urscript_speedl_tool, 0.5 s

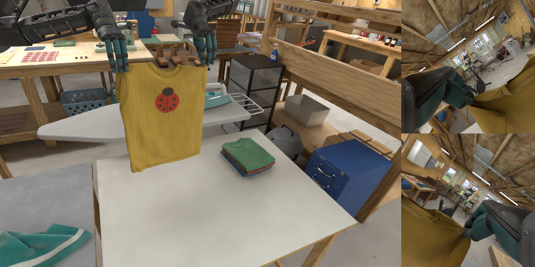R -218 241 671, 22 87 -44, 40 -50 -77, 0, tips 16 41 125, 21 51 126, 5 47 126, -12 47 122. L 25 237 764, 15 86 -48, -26 50 82, 0, tips 15 -39 125, 22 -50 126, 3 -47 126, -13 -47 122. Base. Camera 740, 3 57 82, 100 -5 0

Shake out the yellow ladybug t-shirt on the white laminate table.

speedl(in_tool([0.004, -0.052, 0.000, 0.07, 0.01, 0.00]), a=5) # right
rq_move(255) # right
set_thumb([0.000, 0.000, 0.000]) # right
set_index([0.000, 0.000, 0.000]) # right
set_middle([0.000, 0.000, 0.000]) # right
set_ring([0.000, 0.000, 0.000]) # right
speedl(in_tool([0.003, 0.051, 0.000, -0.08, -0.01, 0.01]), a=5) # left
rq_move(255) # left
set_thumb([0.000, 0.000, 0.000]) # left
set_index([0.000, 0.000, 0.000]) # left
set_middle([0.000, 0.000, 0.000]) # left
set_ring([0.000, 0.000, 0.000]) # left
set_base([0.000, 0.000, 0.000])
